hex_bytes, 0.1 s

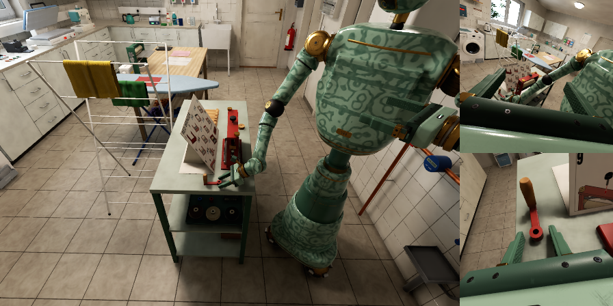R -30 818 754, -82 57 -1, -2 -1 100, 46. L 360 242 462, -58 7 81, 81 -9 58, 110. Base. Camera 834, 1 64 77, 100 -2 0

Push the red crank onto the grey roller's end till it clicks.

800800800800800800F1F800800800800800800000800800800
